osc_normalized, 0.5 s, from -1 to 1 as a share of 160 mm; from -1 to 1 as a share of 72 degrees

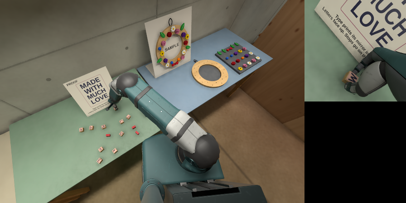R 483 425 22, -21 -11 -97, 76 61 -23, 11, tips 15 28 124, 16 63 125, 7 44 72. Base. Camera 5 168 945, 48 -4 -87, -8 -100 0

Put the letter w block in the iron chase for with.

[0.008, -0.073, 0.171, 0.019, 0.042, -0.108, 1.00, 0.000, 0.000, 0.000, 0.003, -0.010, -0.005, 0.001, 0.002, -0.031, 0.000, 0.000, 0.000]
